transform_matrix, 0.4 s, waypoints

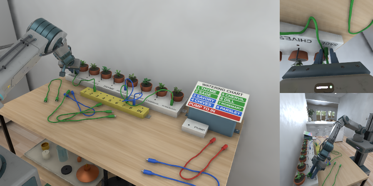R 778 329 56, 58 29 -76, -43 90 2, 23. Base. Camera -76 -588 625, 75 42 -51, 51 -86 4
matrix: -0.692 -0.430 0.580 0.778 -0.318 0.903 0.290 0.329 -0.648 0.017 -0.761 0.056; gripper: 0.023
base: 0.000 0.000 0.000

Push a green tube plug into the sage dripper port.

matrix: -0.691 -0.430 0.580 0.764 -0.318 0.903 0.290 0.321 -0.649 0.016 -0.761 0.075
